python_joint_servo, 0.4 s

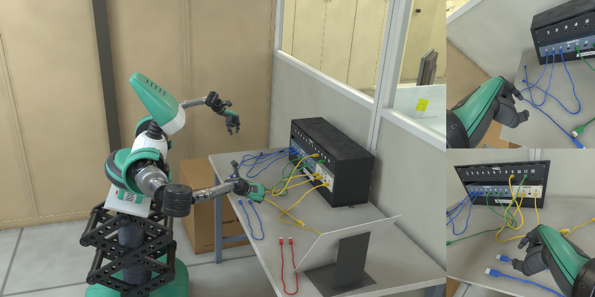R joints 131 68 -123 124 -109 25 -103, 534 -100 835, -3 63 -78, 100 8 3, 15, tips 15 26 125, 15 68 126, 6 44 74, -10 40 66, -21 39 59. L joints 107 88 -63 129 -108 93 -99, 490 345 962, 14 -17 -98, -76 -65 0, 14, tips 15 -27 124, 15 -68 126, 6 -43 74, -10 -40 66, -21 -39 59. Torso joints 117. Base. Camera 294 -1678 1776, 6 91 -41, 100 -7 0
right.servo_j([2.294, 1.183, -2.155, 2.172, -1.910, 0.430, -1.796])
right.gripper.move(0.015)
right.move_thumb(0.015, 0.026, 0.125)
right.move_index(0.015, 0.068, 0.126)
right.move_middle(0.006, 0.044, 0.074)
right.move_ring(-0.010, 0.040, 0.066)
right.move_little(-0.021, 0.039, 0.059)
left.servo_j([1.868, 1.536, -1.105, 2.246, -1.893, 1.615, -1.727])
left.gripper.move(0.014)
left.move_thumb(0.015, -0.027, 0.124)
left.move_index(0.015, -0.068, 0.126)
left.move_middle(0.006, -0.043, 0.074)
left.move_ring(-0.010, -0.040, 0.066)
left.move_little(-0.021, -0.039, 0.059)
torso.move(0.117)
base.move(0.000, 0.000, 0.000)

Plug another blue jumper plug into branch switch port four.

right.servo_j([2.189, 1.137, -2.123, 2.128, -1.903, 0.365, -1.864])
right.move_thumb(0.015, 0.026, 0.124)
right.move_middle(0.006, 0.044, 0.075)
right.move_ring(-0.010, 0.041, 0.065)
right.move_little(-0.021, 0.040, 0.058)
left.servo_j([1.862, 1.535, -1.111, 2.246, -1.898, 1.609, -1.724])
left.move_thumb(0.015, -0.026, 0.124)
torso.move(0.119)
